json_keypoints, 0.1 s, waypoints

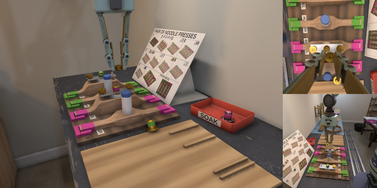R 610 -42 174, 1 2 -100, 99 -17 0, 25. Camera 398 -697 329, 38 85 -37, 90 -42 -3
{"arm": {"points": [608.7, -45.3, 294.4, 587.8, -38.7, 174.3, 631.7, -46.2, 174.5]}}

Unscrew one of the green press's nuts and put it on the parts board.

{"arm": {"points": [594.4, -145.8, 284.4, 581.6, -133.1, 164.4, 607.2, -158.3, 164.4]}}
